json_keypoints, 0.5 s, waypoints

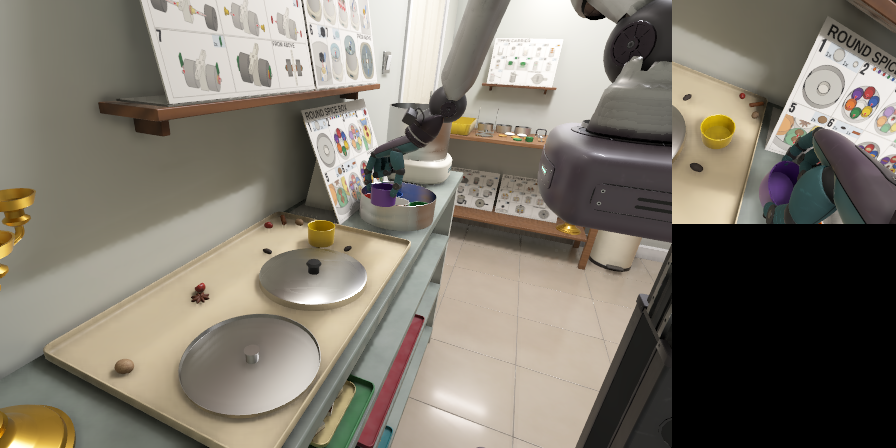R 462 -213 120, 4 17 -98, 97 -24 -1, 34, tips 15 13 124, 15 78 125, 6 44 63, -10 42 57, -22 41 51. Base. Camera 199 620 400, 38 -84 -40, -90 -43 4
{"arm": {"points": [457.3, -233.3, 238.5, 435.6, -206.0, 120.6, 487.9, -219.2, 120.3], "thumb": [15.2, 12.5, 124.1], "index": [14.9, 78.4, 125.3], "middle": [6.3, 44.5, 62.9], "ring": [-10.3, 41.5, 56.7], "little": [-21.5, 40.8, 51.1]}, "base": [0.0, 0.0, 0.000]}

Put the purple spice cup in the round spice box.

{"arm": {"points": [481.6, -304.5, 239.3, 475.0, -276.4, 121.3, 508.8, -295.6, 121.2], "thumb": [16.1, 28.3, 122.3], "index": [16.2, 63.2, 123.2], "middle": [6.3, 44.6, 62.7], "ring": [-10.5, 41.8, 56.5], "little": [-21.5, 41.8, 51.2]}, "base": [-0.1, -0.1, 0.000]}
